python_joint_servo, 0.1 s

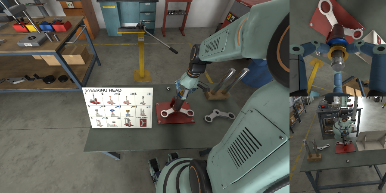R joints 18 3 119 3 50 -105, 352 -117 251, 0 0 -100, 9 100 0, 37, tips 0 -27 132, 23 13 132, -23 13 132. Torso joints 255. Base. Camera 45 192 734, 57 -14 -81, -24 -97 0
arm.servo_j([0.317, 0.057, 2.073, 0.059, 0.868, -1.835])
arm.gripper.move(0.037)
arm.move_thumb(0.000, -0.027, 0.132)
arm.move_index(0.023, 0.013, 0.132)
arm.move_middle(-0.023, 0.013, 0.132)
torso.move(0.255)
base.move(0.000, 0.000, 0.000)

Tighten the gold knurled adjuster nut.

arm.servo_j([0.318, 0.057, 2.071, 0.062, 0.872, -1.317])
arm.gripper.move(0.023)
arm.move_thumb(0.000, -0.020, 0.129)
arm.move_index(0.013, 0.007, 0.126)
arm.move_middle(-0.013, 0.008, 0.126)
